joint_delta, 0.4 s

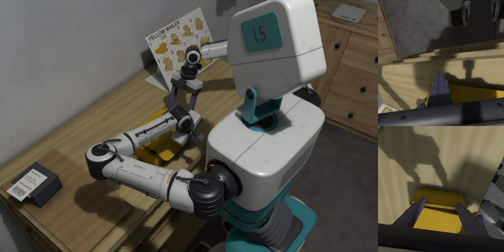R joints 102 38 -108 89 114 -67 -50, 504 -126 89, -2 33 -94, -100 -7 0, 85. L joints 87 23 -96 118 74 -59 103, 364 -71 61, 11 -45 -88, -6 89 -46, 0. Torso joints 291. Base. Camera -229 599 1025, 49 -52 -70, -73 -69 0

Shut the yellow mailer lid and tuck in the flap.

R494496490504486511509500 L542495546416620451394500 B500500500
